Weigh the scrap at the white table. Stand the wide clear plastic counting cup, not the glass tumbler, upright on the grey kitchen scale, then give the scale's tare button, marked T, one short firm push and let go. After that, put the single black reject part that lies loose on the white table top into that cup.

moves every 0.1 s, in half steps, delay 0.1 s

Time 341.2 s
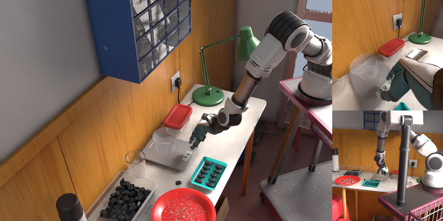C538 R507768530444578473489526596027t514518625i515577627m507543574r490540566e585638521

Rt501471498i501527497
Rt501477497i501519496
hold
hold
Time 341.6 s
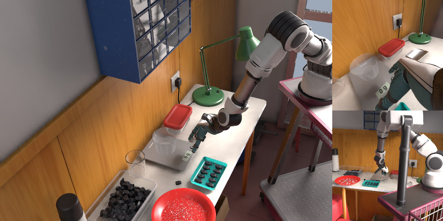C538 R506768530444578473489526596068t515490624i515604624m507543574r490540566e585638521

hold
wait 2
R495500483504496499500t500511501i500484500
R490504463510492496500i500482497
R483510437517486495500t500513500i500485493
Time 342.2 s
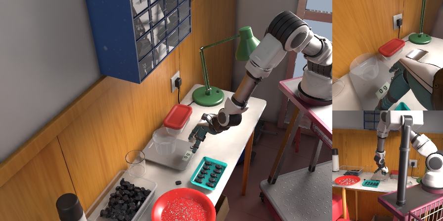C538 R506768528445579474488524596060t515494624i515595625m507543574r490540566e584639520

R475512417523482495500t500510496i501487484
R471514404526478495500t500512489i501489487
R470518400526478495500t500512484i501490492
R475524408521480497500t500510486i501491498
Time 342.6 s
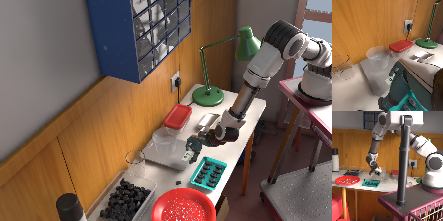C538 R501771513450584479477511597038t516508620i516578610m507543574r490540566e582645517

R478530417519484496500t501512492i501495499
R484524441511490498500t501510497i500496499
R489520459507494499500t500501499i500497499
R495508483t500499500i500499500
